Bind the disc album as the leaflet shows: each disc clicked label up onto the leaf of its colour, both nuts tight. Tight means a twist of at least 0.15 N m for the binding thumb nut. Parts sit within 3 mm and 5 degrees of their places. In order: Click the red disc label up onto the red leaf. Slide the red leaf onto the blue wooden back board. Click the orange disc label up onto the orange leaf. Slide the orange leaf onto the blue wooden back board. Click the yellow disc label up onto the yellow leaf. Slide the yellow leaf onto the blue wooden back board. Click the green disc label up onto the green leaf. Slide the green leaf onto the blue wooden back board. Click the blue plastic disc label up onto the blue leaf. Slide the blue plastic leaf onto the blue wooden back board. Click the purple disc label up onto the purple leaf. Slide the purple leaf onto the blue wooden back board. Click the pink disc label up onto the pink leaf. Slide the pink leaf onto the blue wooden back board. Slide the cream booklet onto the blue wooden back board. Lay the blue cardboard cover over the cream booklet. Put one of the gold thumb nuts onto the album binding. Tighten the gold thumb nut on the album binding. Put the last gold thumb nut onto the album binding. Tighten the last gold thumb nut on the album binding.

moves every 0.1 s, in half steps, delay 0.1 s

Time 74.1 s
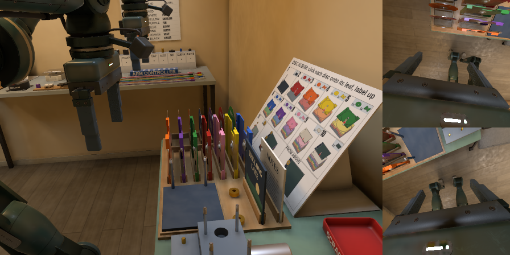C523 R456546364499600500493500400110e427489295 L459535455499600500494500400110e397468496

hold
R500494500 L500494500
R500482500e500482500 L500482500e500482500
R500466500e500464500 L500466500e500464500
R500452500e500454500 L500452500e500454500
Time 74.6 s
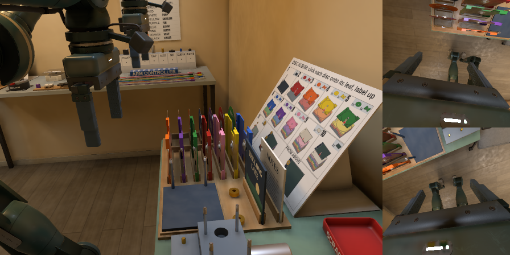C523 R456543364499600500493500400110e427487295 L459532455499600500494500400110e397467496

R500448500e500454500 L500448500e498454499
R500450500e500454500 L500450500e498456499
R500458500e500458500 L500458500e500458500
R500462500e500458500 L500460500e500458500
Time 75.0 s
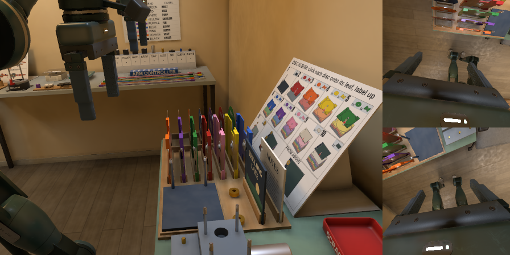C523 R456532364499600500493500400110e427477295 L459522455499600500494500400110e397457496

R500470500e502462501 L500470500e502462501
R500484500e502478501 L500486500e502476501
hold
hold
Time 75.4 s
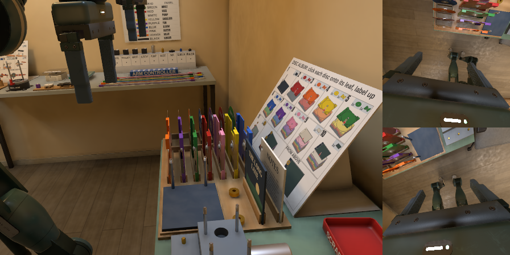C523 R456527364499600500493500400110e427470295 L459516455499600500494500400110e397449496

hold
hold
hold
R500500500 B505504493
B514511481
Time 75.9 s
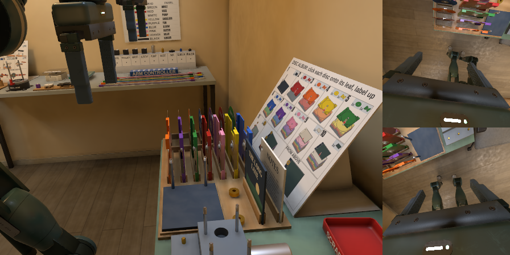C523 R456527364499600500493500400110e427470295 L459517455499600500494500400110e397450496

B524519467
B532525456
B537528450
B537528450
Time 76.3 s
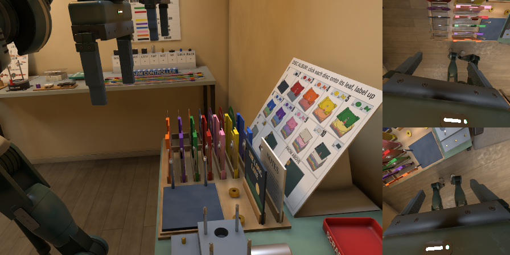C523 R463527361499600500484500401110e428470295 L474516452499600500485500401110e416450498

B534526454
B527521462
B519514474
B508506489
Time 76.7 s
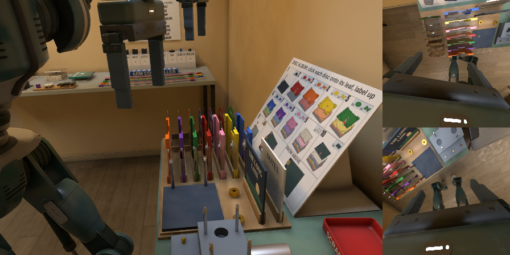C523 R476528356499600500470500405110e431470296 L500517444499600500471500404110e447450498

hold
hold
hold
hold
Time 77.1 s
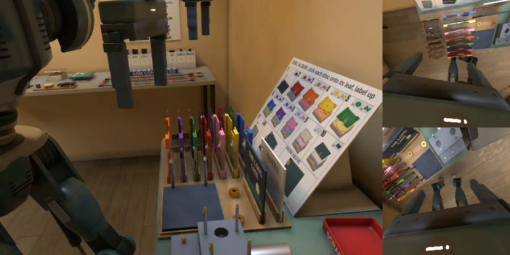C523 R475527355499600500469500405110e431470296 L500516443499600500470500405110e451450498

hold
hold
R490504504502510510460 L492492514502498496460
R479508509505524524460 L485482531503494493460
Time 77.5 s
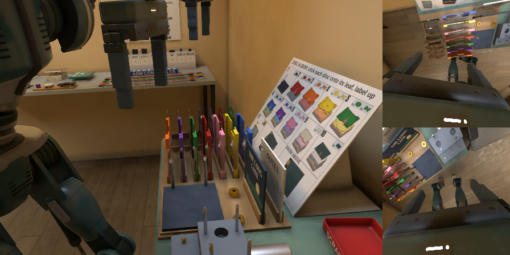C523 R476527355499600500468500405110e431470296 L501516444499600500470500405110e451450498

R463514515508542542460 L473466554504490486460
R448516522510556558460 L461454573503486482460
R441514528509560567460 L451454581503488477460
R443510528508560570460e514536502 L446460579501492477460e436594586
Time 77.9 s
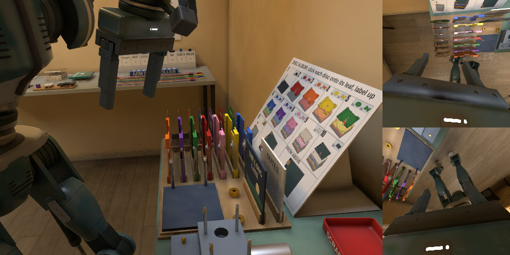C523 R467530359466593512440489421076e434474297 L494509456511599503478505403077e440453508

R451508525506550563460e510534498 L457476558499504480460e468614573
R464504520505536552460e506530496 L474496532496516488460
R470504514503530545466 L482504518496522490460
R471502512501528544500 L480504516495524491500
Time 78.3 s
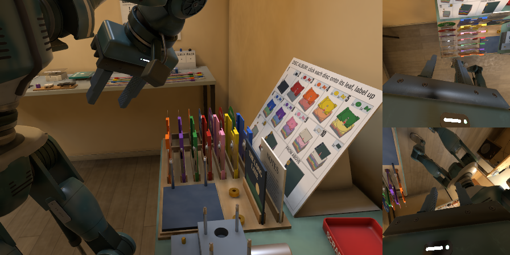C523 R457532364437571532428461443040e437482297 L486505466524597499473506404041e431474523

R470502514501526544500 L491510507494532493500
R475502513502524542500e500520494 L509520495493540497500e559614483
R476504510502524542500e495530487 L515526489491544501500e522570488
R474502511502524542500 L513526490493546501500e502546496
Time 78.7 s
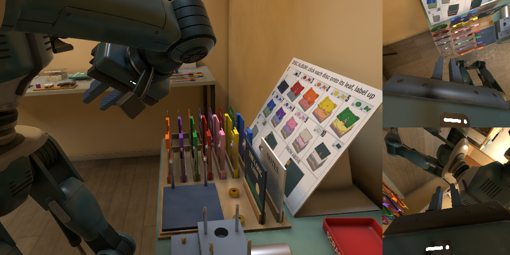C523 R451532367425548546434439456020e437488295 L485507466527595486449502414015e443502524

R470502514501528555500 L525532491491552501500e497538497
R466504519500534574500 L549552492489566500500e486526503
R465506522502538590500 L565574499489570500500e488516502
R469504522503540598500 L570588508496564498500
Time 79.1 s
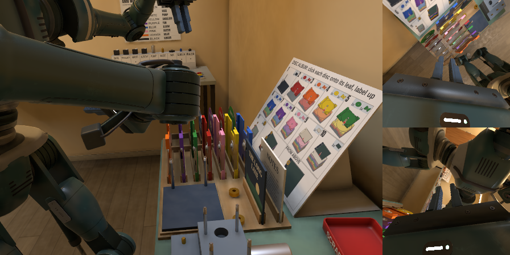C523 R444533370424511563461414468020e434497291 L493517465516594469418495444015e442511523

R480504518502534594500 L564590512503552497500e504490500
R492504514501526581500 L550582510512536498500e515490495
R499506513502522572500 L541576511517526501500e530510484
R505508513504522573500 L542576504523524501500e549548466
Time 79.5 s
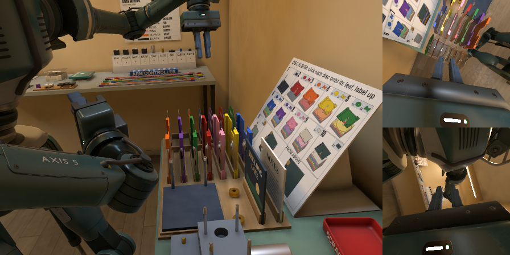C523 R441534374449467579516406470020e427511285 L505536467504595469403496475015e443510523

R516514513505522587500e467542486 L548590494534526501500
R527522513507522598500e465546490 L547596485541524500500e565556442
R537532511510522602500e464546492 L537590485535516499500e544530457
R540544508513520600500e465546496 L524578490525508497500e525522471
